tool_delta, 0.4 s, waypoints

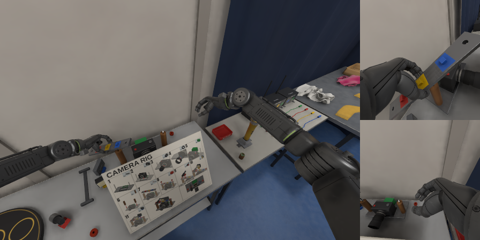R 88 436 500, -66 73 -17, -24 1 97, 20, tips 12 23 105, 20 55 105, 5 56 105, -9 33 56, -19 34 49. L -344 575 405, 41 90 13, -7 17 -98, 35, tips 12 -16 104, 20 -63 105, 5 -63 105, -8 -36 47, -18 -35 43. Base. Camera 1555, 0 70 72, 100 0 0

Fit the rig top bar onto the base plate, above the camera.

R500500500t499500499i500500500m500499500r500501499l500500499 L576415524467482456485t501482496i499508499m500509497r500501500l500500500
